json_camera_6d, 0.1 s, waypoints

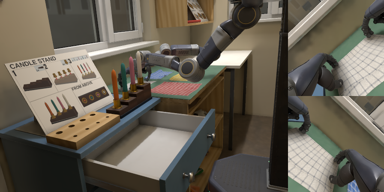R -6 -115 1560, -14 92 36, -93 -25 27, 45, tips 14 18 124, 24 77 125, 6 78 125, -10 41 66, -21 39 59. L -102 -58 1396, -10 90 42, 79 33 -52, 46, tips 15 -17 125, 24 -78 125, 6 -78 126, -10 -40 66, -21 -39 59. Base. Camera 1121, -8 -95 -29
{"right": {"position": [-0.006, -0.115, 1.560], "rotation": [-0.338, 0.295, -0.893, -0.931, -0.246, 0.271], "gripper": 0.045, "thumb": [0.014, 0.018, 0.124], "index": [0.024, 0.077, 0.125], "middle": [0.006, 0.078, 0.125], "ring": [-0.010, 0.041, 0.066], "little": [-0.021, 0.039, 0.059]}, "left": {"position": [-0.102, -0.058, 1.396], "rotation": [0.607, -0.275, 0.746, 0.789, 0.326, -0.521], "gripper": 0.046, "thumb": [0.015, -0.017, 0.125], "index": [0.024, -0.078, 0.125], "middle": [0.006, -0.078, 0.126], "ring": [-0.010, -0.040, 0.066], "little": [-0.021, -0.039, 0.059]}, "base": [0.000, 0.000, 0.000]}

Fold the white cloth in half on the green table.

{"right": {"position": [-0.002, -0.113, 1.559], "rotation": [-0.339, 0.296, -0.893, -0.930, -0.246, 0.272], "gripper": 0.047, "thumb": [0.015, 0.015, 0.125], "index": [0.024, 0.078, 0.125], "middle": [0.006, 0.078, 0.125], "ring": [-0.010, 0.041, 0.066], "little": [-0.021, 0.039, 0.059]}, "left": {"position": [-0.097, -0.058, 1.395], "rotation": [0.607, -0.275, 0.746, 0.789, 0.326, -0.522], "gripper": 0.047, "thumb": [0.015, -0.016, 0.125], "index": [0.023, -0.077, 0.126], "middle": [0.007, -0.078, 0.126], "ring": [-0.010, -0.040, 0.065], "little": [-0.021, -0.039, 0.059]}, "base": [0.000, 0.000, 0.000]}
